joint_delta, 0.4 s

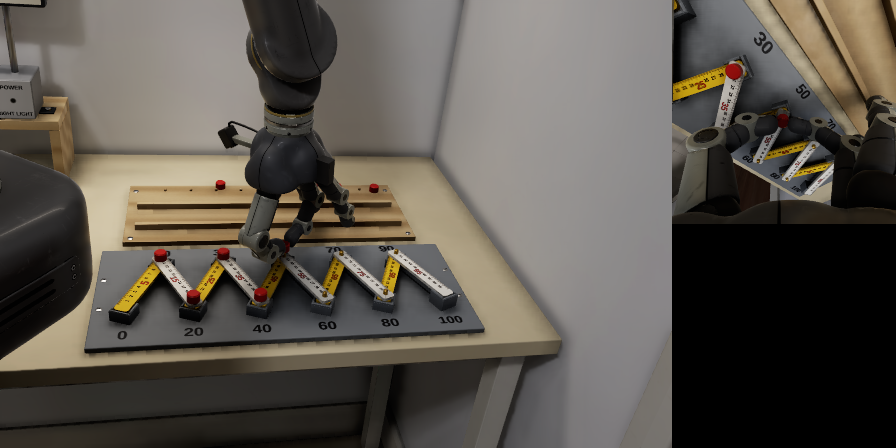R joints -7 42 -14 120 24 21 -30, 524 -40 34, 5 -1 -100, 99 -10 5, 11, tips 0 -20 157, 30 110 168, 0 15 160, -30 110 168. Torso joints 784. Camera -144 -406 520, 79 35 -50, 45 -89 10

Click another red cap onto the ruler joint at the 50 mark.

R505509505497506492502489t500506497i500488507m500491495r500488507
